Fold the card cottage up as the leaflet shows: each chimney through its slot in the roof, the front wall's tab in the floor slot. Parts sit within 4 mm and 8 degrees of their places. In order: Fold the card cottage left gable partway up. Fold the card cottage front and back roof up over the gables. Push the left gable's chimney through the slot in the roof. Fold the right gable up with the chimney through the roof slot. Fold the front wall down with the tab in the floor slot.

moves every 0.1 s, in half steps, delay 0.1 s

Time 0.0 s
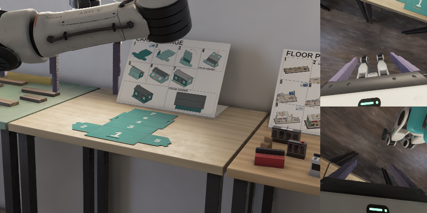C516 R455569512500600500400500503128e497517452 L380568544500600500600500497128e305511541

hold
B500500497
B500500491
B500500482
B500500472
L502500500 B500500463
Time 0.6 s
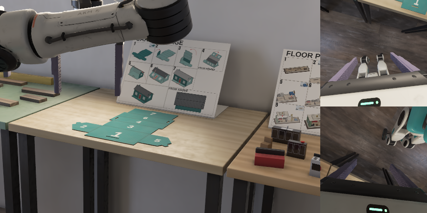C516 R457569508500600500400500507128e497517448 L383568544500600500600500493128e308511543

R502500498 B500500456
B500500448
B500500441
B500500436
B500500431
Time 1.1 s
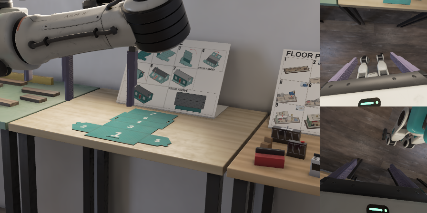C516 R466569488500600500404500526128e494517423 L401568538500600500596500474128e325511551

B500500426
B500500423
L502500498 B500500422
R500500498 B500500421
L500500500 B500500421
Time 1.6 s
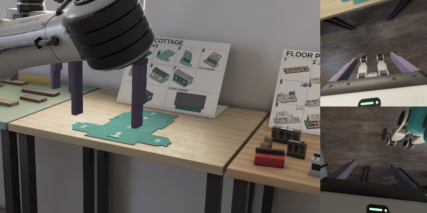C516 R472569457500600500415500553128e480517387 L424568522500600500585500447128e355511557

B500500423
B500500425
B500500428
B500500433
B500500438
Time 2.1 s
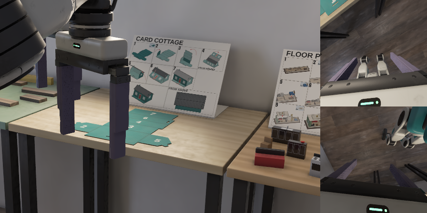C516 R468569424500600500434500575128e455517355 L441568501500600500566500425128e386511555

B500500444
B500500452
R500500502 B500500460
B500500468
L498500502 B500500476
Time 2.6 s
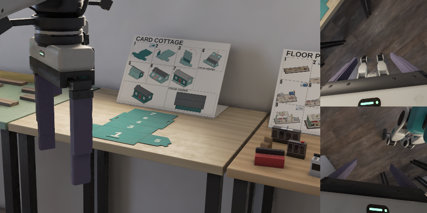C516 R461569405500600500450500586128e433517338 L449568485500600500550500414128e406511548

B500500485
R500500502
L500500502 B506500499
B518500500
B531500500
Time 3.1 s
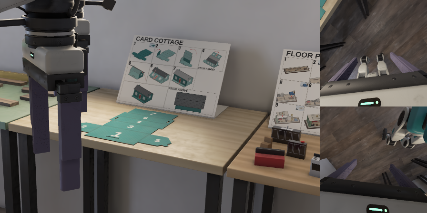C516 R460569402500600500453500588128e429517335 L451567483500600500547500412128e411511546

B541500499
B550500499
B556500499
B561500498
B563500498
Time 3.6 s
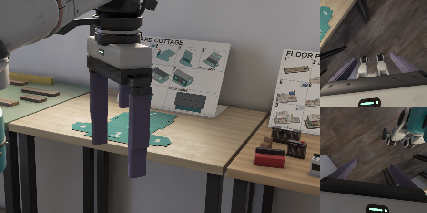C516 R483569414500600500453500588128e450517346 L475568495500600500547500412128e432511557

B562500499
B558500499
B552500499
B543500499
B534500499
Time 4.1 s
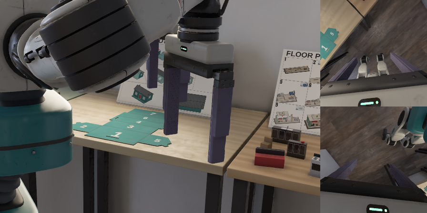C516 R512569429500600500454500589128e478517361 L504568510500600500546500411128e462511572

B523500500
B511500500
B502500503
B499500512
B499500523
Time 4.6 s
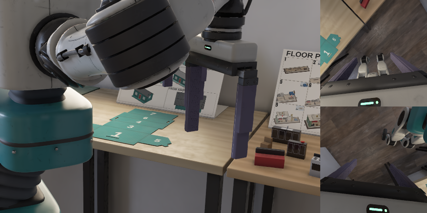C516 R519569433500600500453500588128e488517366 L511568514500600500547500412128e472511578

B500500534
R502500502 B501500543
B501500552
R500500502 L500500502 B500500560
L498500502 B500500566
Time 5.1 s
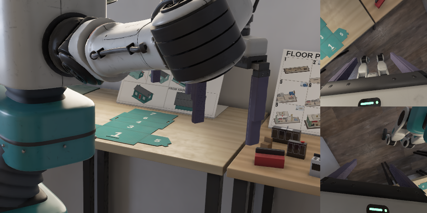C516 R527569450500600500440500580128e505518377 L505568528500600500560500420128e458511584

B500500571
B500500574
B500500576
B500500577
B500500576
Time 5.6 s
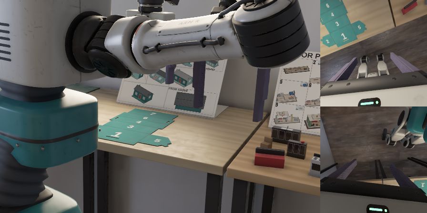C516 R532569480500600500420500560128e531518404 L489568550500600500580500440128e429511590

B500500574
B500500569
B500500564
B500500557
B500500549
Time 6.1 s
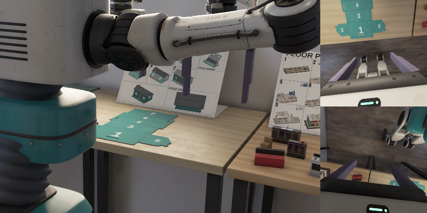C516 R529569510500600500407500536128e549518437 L469568565500600500593500464128e400511588

B500500539
L502500500 B500500529
B500500519
R502500498 B500500509
hold
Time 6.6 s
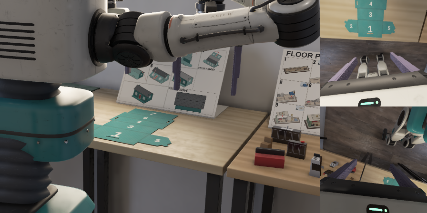C516 R526569523500600500403500525128e555518455 L459568570500600500597500476128e386511584

hold
hold
L500500500
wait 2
R491508514499508504460e509506521 L500510500477492491480
R481514527495516507460e520518545 L498520500459486480500
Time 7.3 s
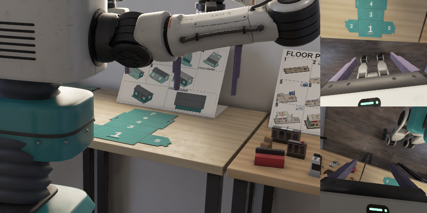C516 R526569522500600500403500525128e555517455 L459568570500600500597500476128e386511583

R480514529495514507460e524548556 L497520505459488480500
R486510519497512507500e522574553 L500512502468490484500
R490510512499514506460e516584548 L503508497473490487500
R489508517499510504472e512576557 L502508500475492489500
R486506519497508503500e508558554 L498508502475492489500
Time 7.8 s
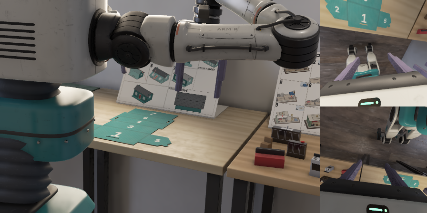C516 R522572528493600498408494538080e560532468 L459572570517593468597479490108e374525589

R484510522497510505500e500542549 L500508502468488486500
R476518532496518509500e497546554 L504508501449480480500
R469524544492526512500e496546558 L510506506429470476500
R464524551493530514500e492542557 L511500512423464476500
R462524551495530513500 L514492515423462476500
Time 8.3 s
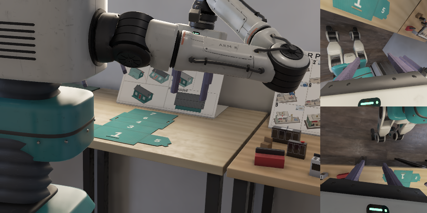C516 R516576536485599495415490552070e560546484 L460574571538568437592465519108e365542589

R464524549495530513500 L517482521424460480500
R464524551493530516500 L520478528423456484500
R464524553495528515500 L520474537424454488500
R464524551495528513500 L518472543425454492500
R464524551495530513500 L517474552425452494500
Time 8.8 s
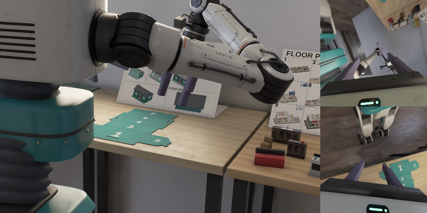C516 R506583551470595495435484574070e557555496 L465569578574507433567487573108e353567580

R466524550495530515500 L514478556424450498500e447550452
R466524550495530515500 L511486561425450502500
R464522553495530513500 L507496562426452506500
R464522553495530513500 L505508560426452510500
R466522552495530513500 L502520559425452514500
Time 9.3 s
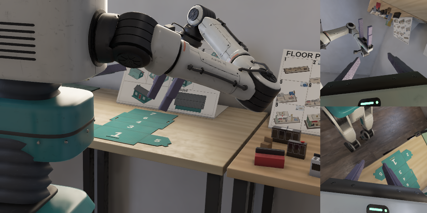C516 R496590565456590500462482591070e552562504 L469564594595475483527548584108e340580568

R466524552495530513500 L499536551426454516500
R467524554495530513500 L497550544427456520500
R467522554495530515500 L494562536425458524500
R466522552495530515500 L488570529424460529500e506474525
R466524552495530513500 L479576525425462533500e518468535
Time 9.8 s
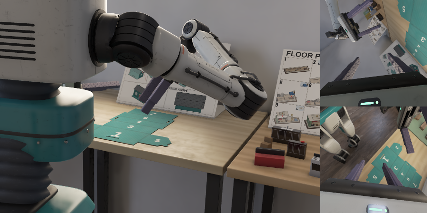C516 R486596580445583508492485598070e547569510 L469575607593501536486594532108e333579564

R467524554493528514500 L472578522426466535500
R467522554493530514500 L460576525424468537500
R467522554495530513500 L451570527422472537500
R470522550495530515500 L439562530422474537500
R475524544495530515500 L431552529422476535500
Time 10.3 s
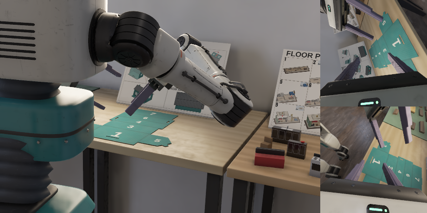C516 R477603595439577519521493597070e540575515 L459595614569560540458579455108e339567576

R478524542496526511500 L428544528421480531500
R479528535496522509500 L428540526422484529500
R484540528497514507500 L435544520431486523500
R490552519 L448552513445490518500
R493546508 L471560508470494511500
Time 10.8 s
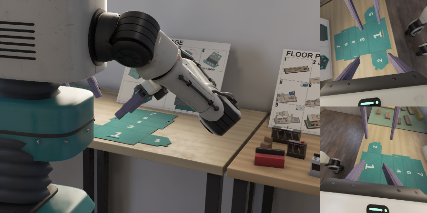C516 R471611606436571530542500591070e534582516 L440609622542590493455514412108e350557584

R498534502 L491558504
R500518500 L496538501
R500506500
hold
L500502500
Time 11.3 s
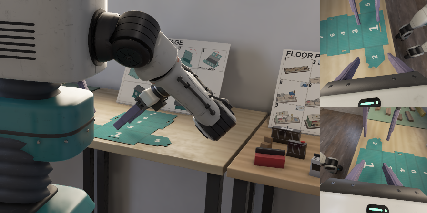C516 R470619607436571530542500591070e532584515 L436619623539590482457500410108e356560584

hold
hold
R503516495 L501518496
R506532490 L504534491
R505532493 L505532493
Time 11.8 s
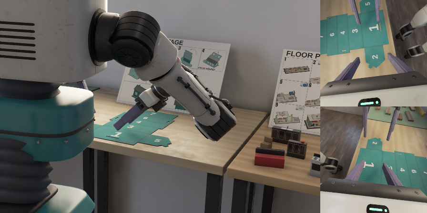C516 R470620607436571530543500591070e532585515 L436621623538591482457500410108e355561583

R502522498 L502520500
R498514500 L500514502
R498512500 L500510500
hold
L500508500
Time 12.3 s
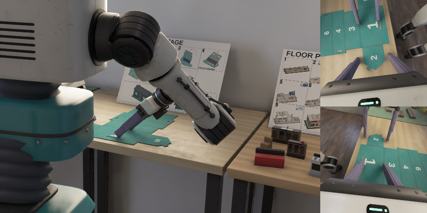C516 R471625606436570530542500591070e531586513 L437626622538591482457500410108e356563583

hold
hold
L500506500
R500510500 L500504500500500500472
hold
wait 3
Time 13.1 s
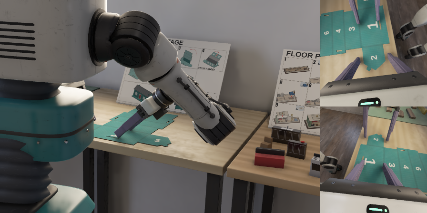C516 R471625606436570530542500591070e531586513 L437626622538591482457500410096e356563583

hold
L500502502
L500496502500500500494
L502486502
L506472499
L509464496
L517464494
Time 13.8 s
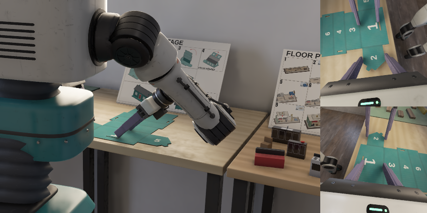C516 R471625606436570530543500590070e532586513 L437623622538591482457500410084e356562583

L523464491
L532464487
L539470483
L543478480
L545488480
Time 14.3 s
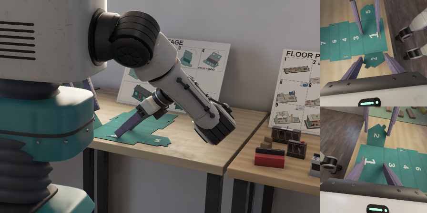C516 R471625606436570530543500590070e532586513 L443614619537591482457500410085e359559585

L541496483
L533504485
L525508491
L517510494
L509510496
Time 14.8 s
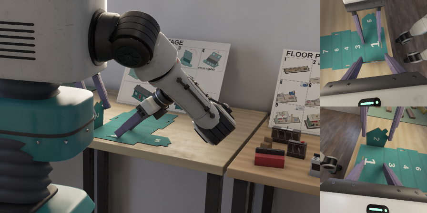C516 R471625606436570530543500590070e531586513 L452612614538591482457500410084e365558585

hold
hold
hold
L500502502
hold
hold
hold
L500502500500500500520
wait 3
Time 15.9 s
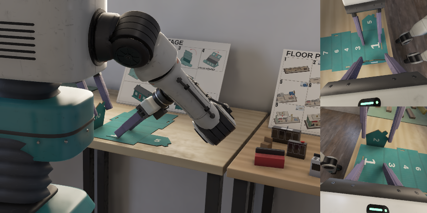C516 R471625606436570530543500590070e531586513 L454612614538591482457500410084e365559585

hold
hold
L498500498500494498486
L492498491498480492500
L486496485497464486500
